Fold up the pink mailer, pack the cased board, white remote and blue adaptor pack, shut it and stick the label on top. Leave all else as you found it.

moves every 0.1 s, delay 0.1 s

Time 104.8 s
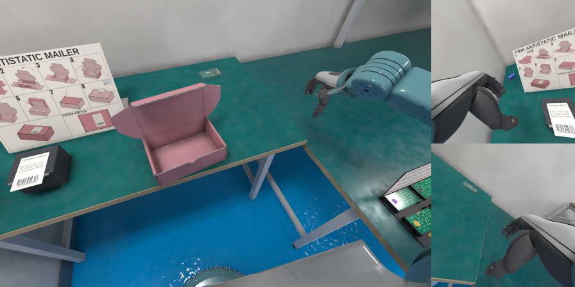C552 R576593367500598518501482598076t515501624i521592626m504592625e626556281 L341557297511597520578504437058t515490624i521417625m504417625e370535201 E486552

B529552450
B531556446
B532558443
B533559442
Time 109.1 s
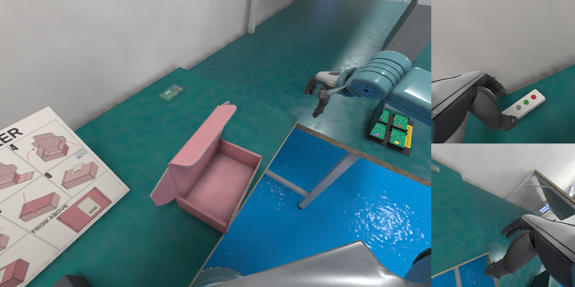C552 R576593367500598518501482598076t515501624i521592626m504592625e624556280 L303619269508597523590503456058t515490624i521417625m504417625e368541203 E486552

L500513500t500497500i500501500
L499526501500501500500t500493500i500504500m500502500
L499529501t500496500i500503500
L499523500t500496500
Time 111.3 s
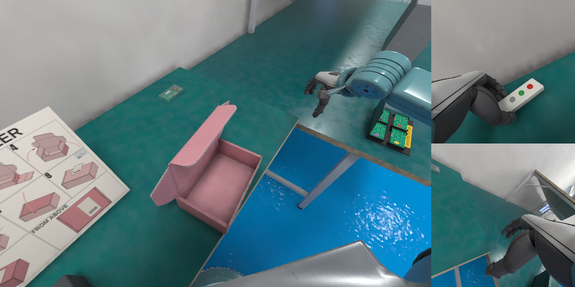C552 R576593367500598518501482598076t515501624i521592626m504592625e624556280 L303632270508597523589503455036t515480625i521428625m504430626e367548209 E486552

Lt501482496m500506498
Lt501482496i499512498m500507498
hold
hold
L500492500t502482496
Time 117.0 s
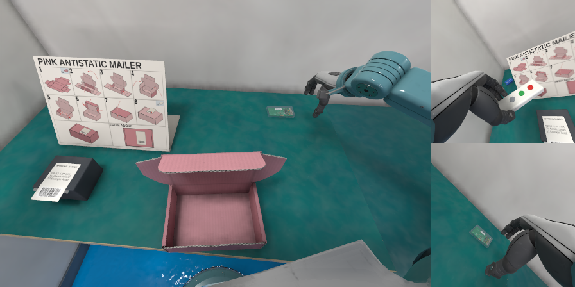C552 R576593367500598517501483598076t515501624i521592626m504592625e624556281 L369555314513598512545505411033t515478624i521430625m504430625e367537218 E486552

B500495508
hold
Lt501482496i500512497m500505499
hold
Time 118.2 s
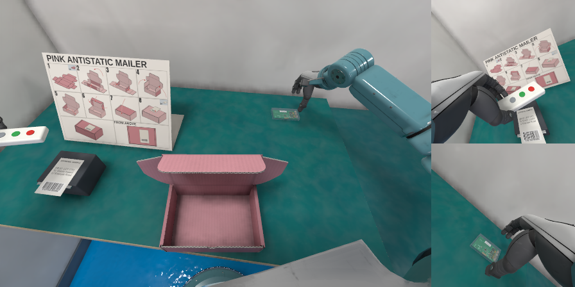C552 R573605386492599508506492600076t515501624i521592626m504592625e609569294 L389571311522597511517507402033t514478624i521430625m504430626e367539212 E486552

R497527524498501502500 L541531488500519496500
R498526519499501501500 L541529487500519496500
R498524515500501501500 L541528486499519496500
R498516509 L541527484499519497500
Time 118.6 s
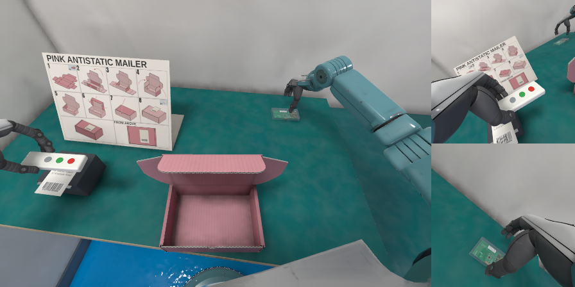C552 R571616396488599504508497600076t515501624i521592626m504592625e598573301 L407584306530595504490508401033t514478624i521430625m504430626e367541211 E486552

L540525483499519497500
L541523482499519497500
L543522481499519498500
L545521480499519499500e502512519
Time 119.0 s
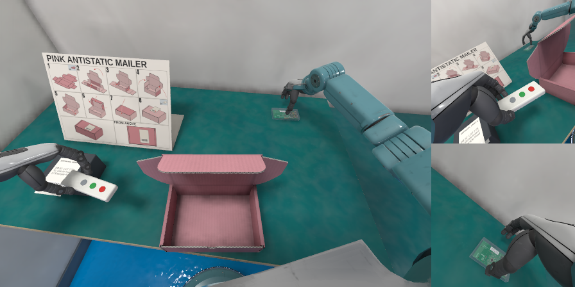C552 R570620398488599504508497600076t515501624i521592626m504592625e595574302 L424594298534594494463507407033t514478624i521430625m504430626e367545215 E486552

R501500500 L547518481499519499500
L549514483501517499500
L552511485502516498500
L554507490503513498500
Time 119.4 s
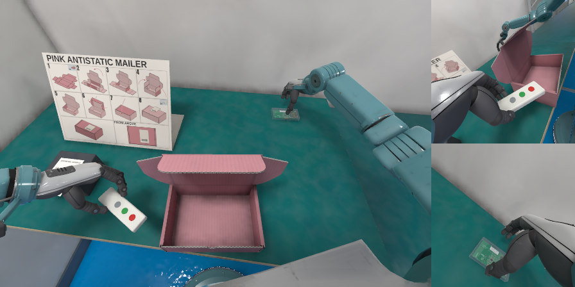C552 R571620398488599504508497600076t515501624i521592626m504592625e595574302 L444602290532593485440508420033t514478624i521430625m504430626e368551224 E486552

L555505496504510498500
L555506501506507499500t503482496m501507498
L551506504507505499500
L532504503
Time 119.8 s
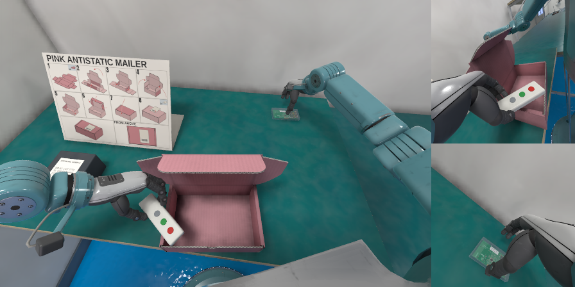C552 R571620398488599504508497600076t515501624i521592626m504592625e595574302 L467605288532594485428513431033t515478624i521430625m504430626e374561239 E486552

L511501501502501500500
L500500500
hold
hold
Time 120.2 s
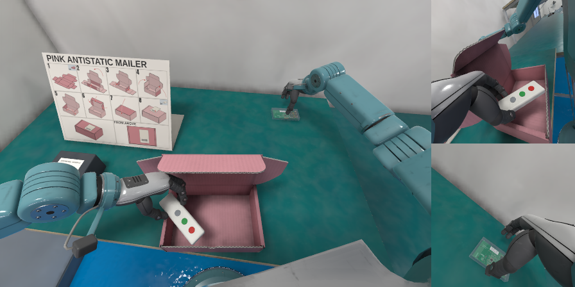C552 R571620398488599504508496600076t515501624i521592626m504592625e595574302 L475606289531594489427516434033t516478624i521430625m504430625e378566245 E486552

hold
hold
L499500500
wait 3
R500511500500501500500t500501500m500499500 L511504501501500500500
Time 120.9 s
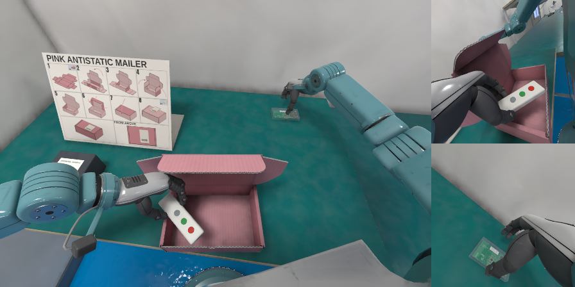C552 R571620398488599504508497600076t515501624i521592626m504592625e595574302 L475606289531594489427516434033t516478624i521430625m504430625e378566244 E486552

R500521500t500505500i500497500m500498500 L520508501503500501500e513512514
R500525500t500502500i500498500 L520513503504498503500
R500521500t500503500 L514517505505495505500
R500516499t500509500i500494500m500496500 L508524504504495508500
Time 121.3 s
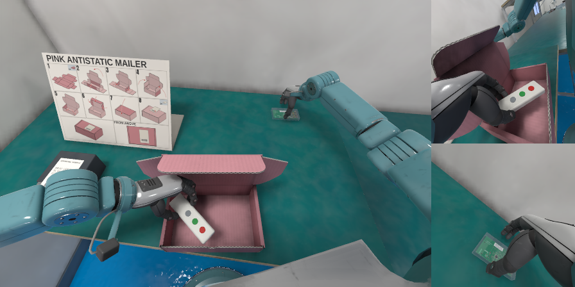C552 R571628398488599504509497600072t515504624i521591626m504591625e593576302 L481610290529596493428517433033t516478624i521430625m504430625e382570248 E486552

R500512500t500501500i500499500m500499500 L505528503502497510500
R500509500t500498500 L503528503499499510500
R500506500 L502525502498500510500
L500515500
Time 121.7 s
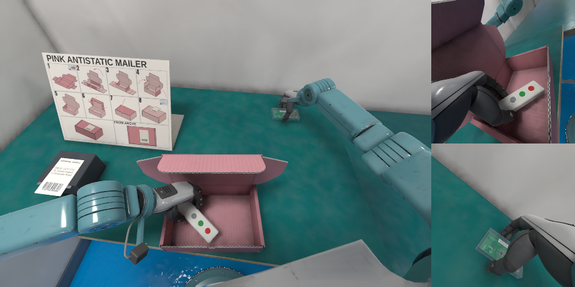C552 R571632398488599504509497600068t515506624i521589626m504589625e592578301 L483622292516599495428508431033t516478624i521430625m504430625e388578251 E486552

L500505499
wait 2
Rt500498500
R500501500
L501499501
hold
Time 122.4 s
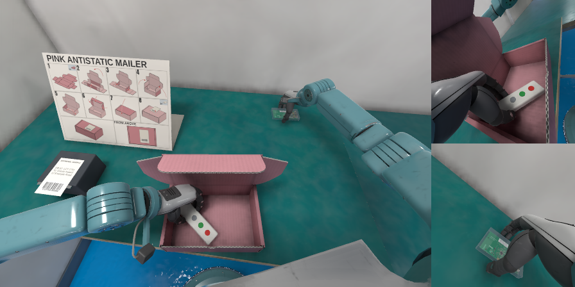C552 R571632398488599504509497600069t515505625i521589626m504589625e591578302 L483624291512599495428505431033t516478624i521430625m504430625e390579253 E486552

Rt500498500
L500500500
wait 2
Rt500504500i500496500m500495501 L499506499t501484496i499511497m500506498
L498512499t501485496m500505498
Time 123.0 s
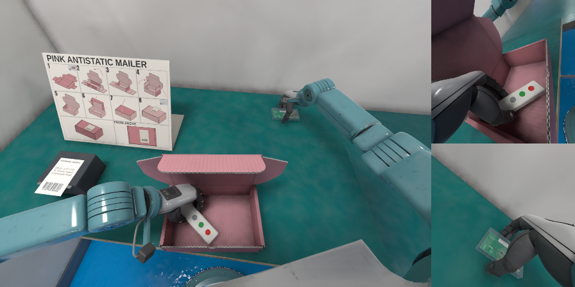C552 R571632398488599504509497600070t515504625i521589626m504589625e591578302 L483624292512599495428505431033t516478624i521430625m504430625e390579253 E486552

Ri500496500m500495500 L499514499t501486497i499510498m500505499
Rt500504500i500495500m500495500 L499512500m500504499
Rt500504500i500495500m500495500 L500509500i500509498
Ri500495500m500495500 L500507500t500490498i500507498m500503499
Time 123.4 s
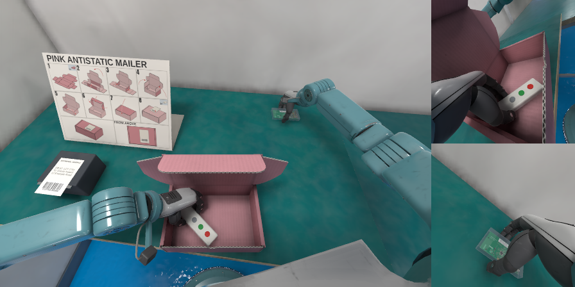C552 R571632398488599504509497600062t515507624i521584626m504583625e592578302 L482629291513599495428505431033t516478624i521430625m504430626e391581251 E486552

Rt500505500i500495500m500495500 Lt500497500i500502500m500501500
Rt500505500i500495500m500495500 Lt500501500i500499500m500499500
Rt500501500i500495500m500494500 Lt500501500i500499500m500499500
Rt500503500i500498500m500499500 Lt500502500i500498500m500498500
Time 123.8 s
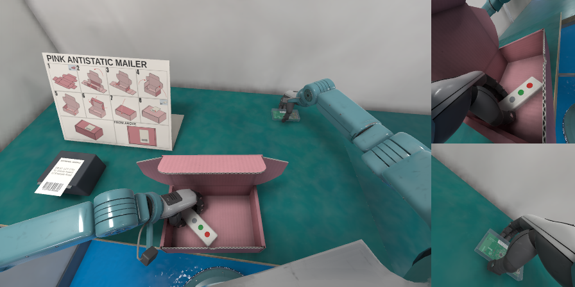C552 R571632398488599504509497600056t515508624i521579626m504579626e592578302 L482631291513599495428505431036t515480624i521429626m504429626e391582250 E486552

Rt500509500i500496499m500498499 Lt500502500i500498500m500497500
Rt501515499i500494499m500497499 Lt500505500i500495500m500494500
Rt501515499i500493499 Lt500503500m500495499
Rt501516499i499492499m500495499
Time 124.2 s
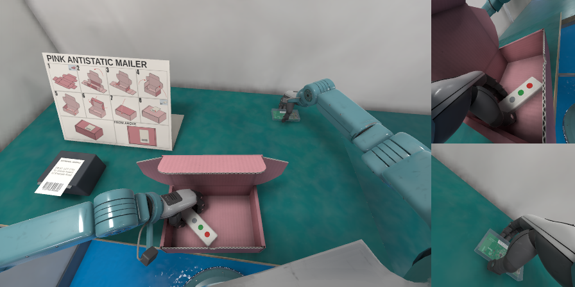C552 R571632398488599504509497600054t515509624i521578625m504578625e592578302 L482631291512599495428505431043t515483624i521425625m504425626e391582251 E486552

Ri499491499
hold
hold
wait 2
R500494501 L500491501
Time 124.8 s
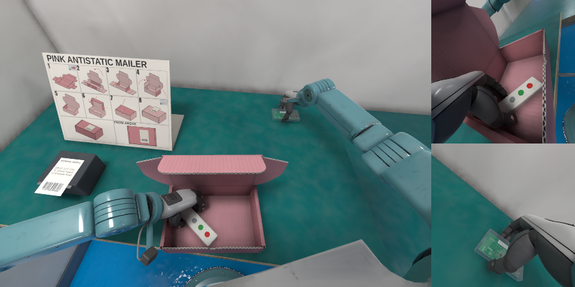C552 R571632398488599504509497600054t515509624i521577625m504578625e592578302 L482631291512599495428505431046t515484624i521423625m504423625e391582251 E486552

R500487500 L500479500499500500500
R500477500 L499465495494500496500e491481509
R498472497 L496456490488500492500
R496470495500501500500 L485458487485500490500
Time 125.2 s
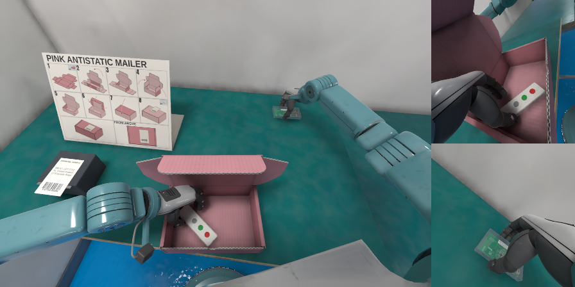C552 R571628398488599504509497600053t515510625i521578625m504578625e593576301 L482623290514599492428505431046t515484624i521423625m504423625e389578252 E486552

R495472492 L472466487486500489500
R493474488e513492495 L458477490489496490500
R491476485500501499500e514493494 L449485495493492493500
R489478482 L445490498496489495500
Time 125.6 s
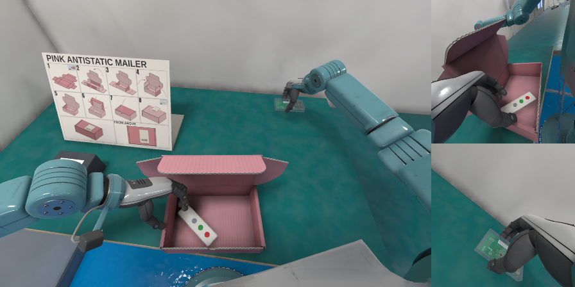C552 R569616395488599505510496599053t515510625i521578625m504578625e598574300 L472608285529592474430502429046t515484624i521423625m504423625e378565245 E486552

R488480479500502500500 L444492501498487496500t500502500i500498500m500498500
R486481476501502500500 L444491502499484497500t500508500i500492500m500492500
R484483473501502499500 L445490502500482498500t500510500i500490500m500490500
R481484470500502499500 L446488501501481499500
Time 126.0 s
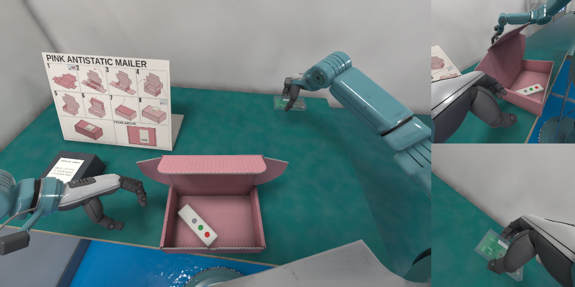C552 R564607386489599506513495599053t515510625i521578625m504578625e603572297 L449603285539589478445504417050t515486624i521421625m504420625e368553223 E486552

R481486468500502499500 L447487500502481500500
R478487464500502499500t499515499 L449485497502481501500
R477489461500503499500 L450484495502481502500
R474491458500503499500 L451482494502481502500
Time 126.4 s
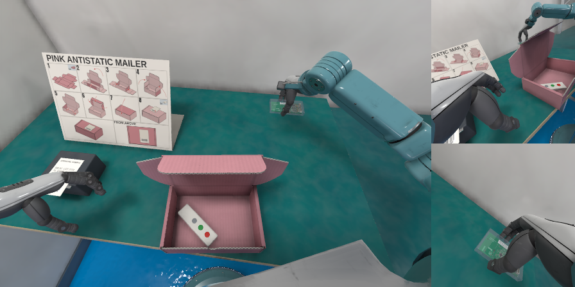C552 R556601373491599508516494599053t515510625i521578625m504578625e606573294 L427598285544589492470506405066t515494624i521413625m504413625e367540204 E486552

R475493458500503499500 L453481492502481502500
R483496473 L454480490501481503500e515475465
R493499490 L455479488501481503500e517479466
L456478487501481503500
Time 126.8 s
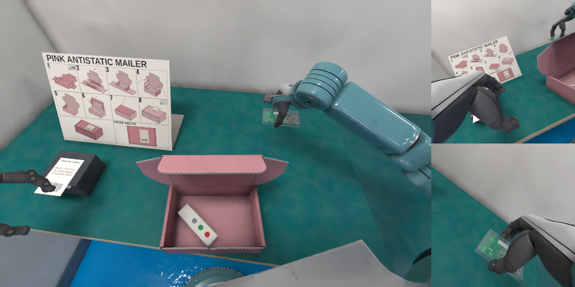C552 R547598357493599509520492598053t514510624i521578625m504578625e606575293 L407590282541591506497508400066t515494624i521413625m504413625e373527188 E486552

R500500500 L456477484500481504500
Rt502515499 L457475482499481504500
L458474481499482505500
L459473479499482505500
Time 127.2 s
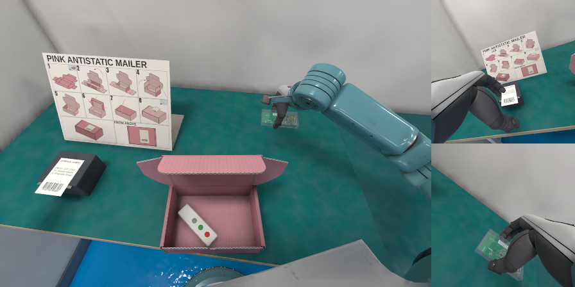C552 R546598357493599508519493598053t514510624i521578625m504578625e605575293 L388580276534593517524509403066t515494624i521413625m504413625e381518176 E486552

L462474479499483504500
L476483486499489503500
L491494495
L499500500500499500500
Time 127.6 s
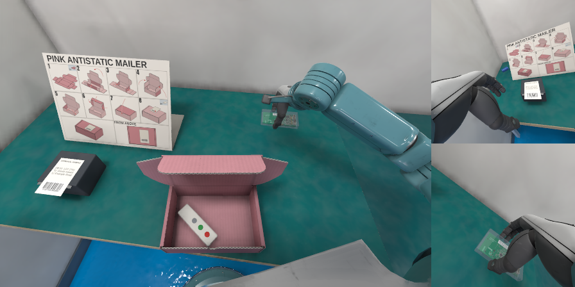C552 R546598357493599508519493598053t515510625i521578625m504578625e605575293 L373571269524595522544510411066t515494624i521413625m504413625e389512168 E486552

L500500500
hold
B500502498
B499506491
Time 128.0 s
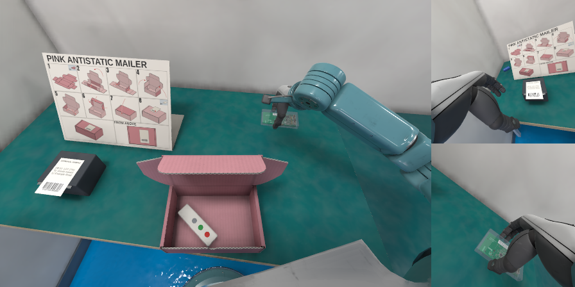C552 R546598357493599508519493598053t515510625i521578625m504578625e605575293 L373570269524595523545510411066t515494624i521413625m504413625e390512168 E486552

B498511481
B498517471
B497523462
B497528454
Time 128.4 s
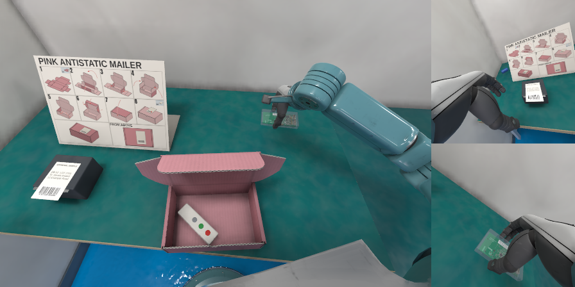C552 R546598357493599508519493598053t515510625i521578625m504578625e605575293 L373570269523595523545510411066t515494624i521413625m504413625e390511168 E486552

B496532446
B496536439
B496540433
B496543428
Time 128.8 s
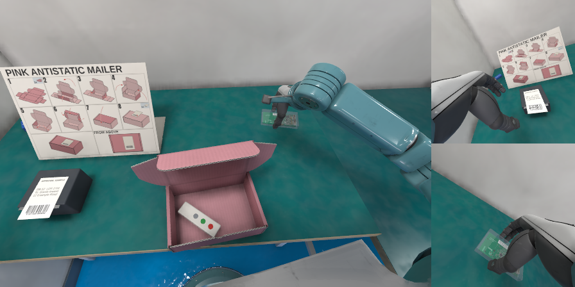C552 R546598357492599508519493598053t515510625i521578625m504578625e605575293 L373570269523595522545510411066t515494624i521413625m504413625e390512168 E486552

B496545424
B496547422
B496547421
B496547421
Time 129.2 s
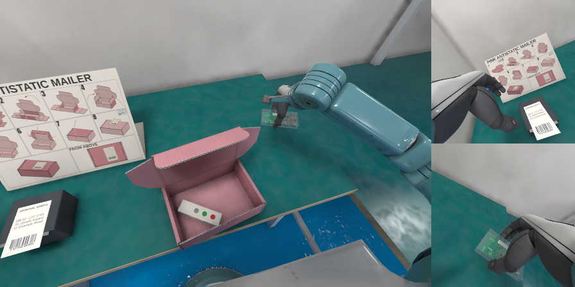C552 R546598357492599508519493598053t515510625i521578625m504578625e605575293 L373570269524595522545510411066t515494624i521413625m504413625e390512168 E486552

B496546422
B496545425
B496543429
B496540433
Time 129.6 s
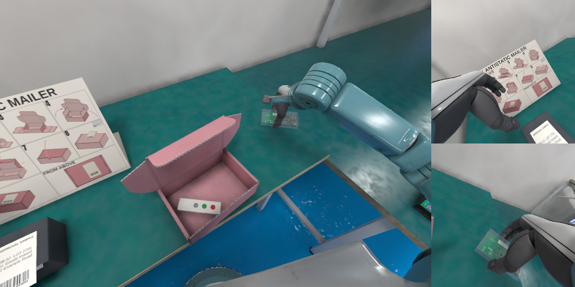C552 R546598357492599508519493598053t515510625i521578625m504578625e605575293 L373571269524595522545510411066t515494624i521413625m504413625e390512168 E486552

B496536439
B496532446
B497527454
B497522463
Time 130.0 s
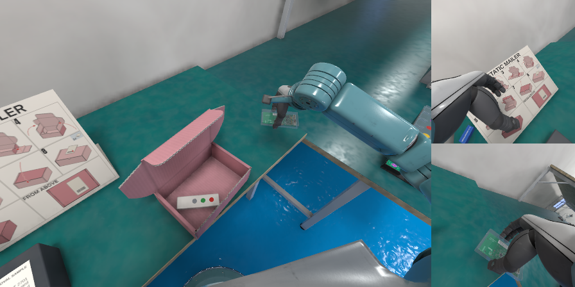C552 R546598357493599508519493598053t515510625i521578625m504578625e605575293 L373571269524595522545510411066t515494624i521413625m504413625e390512168 E486552

B498516472
B499511481
B499505491
hold
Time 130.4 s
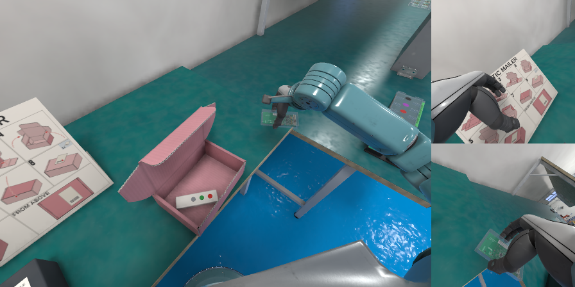C552 R546598357493599508519493598053t515510625i521578625m504578625e605575293 L373571269524595522545510411066t515494624i521413625m504413625e390512168 E486552

hold
hold
hold
hold
